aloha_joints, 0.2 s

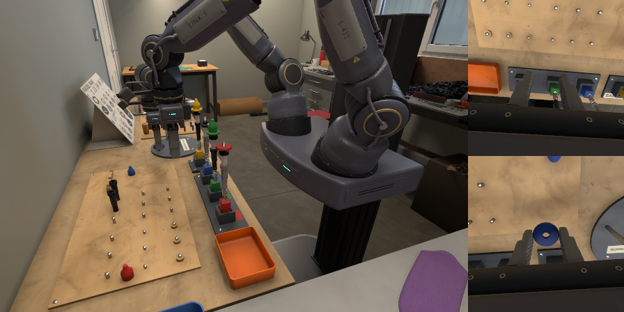R joints -2 43 -4 91 -23 48 15, 516 -219 880, 0 0 -100, 0 -100 0, 37. L joints -27 43 -2 88 -20 59 36, 485 29 963, 0 0 -100, -1 -100 0, 38. Torso joints 525. Base. Camera 531 612 1230, -29 -84 -45, -94 33 0
[-0.468, 0.745, -0.035, 1.534, -0.345, 1.038, 0.632, 0.34, -0.035, 0.745, -0.074, 1.593, -0.404, 0.840, 0.261, 0.34, 0.525, 0.000, 0.000, 0.000]

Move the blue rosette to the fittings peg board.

[-0.572, 0.715, -0.018, 1.555, -0.324, 1.083, 0.732, 0.34, 0.028, 0.865, -0.080, 1.496, -0.407, 0.790, 0.213, 0.31, 0.525, 0.000, 0.000, 0.000]
